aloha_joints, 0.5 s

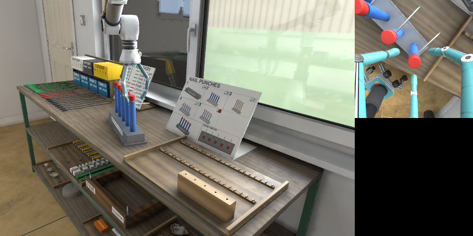R joints 45 106 -71 109 91 -62 159, 303 -668 209, 1 -3 -100, -89 -46 0, 69, tips 0 -41 200, 35 20 199, -36 21 199. Torso joints 491. Base. Camera -775 -554 509, 90 -27 -34, -27 -96 4
[0.780, 1.851, -1.238, 1.910, 1.582, -1.083, 2.770, 0.40, 0.000, -0.041, 0.200, 0.035, 0.020, 0.199, -0.036, 0.021, 0.199, 0.491, 0.000, 0.000, 0.000]

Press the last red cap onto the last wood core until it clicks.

[0.812, 1.942, -1.160, 2.017, 1.635, -1.174, 2.794, 0.40, 0.000, -0.041, 0.199, 0.035, 0.020, 0.199, -0.036, 0.020, 0.199, 0.491, 0.000, 0.000, 0.000]
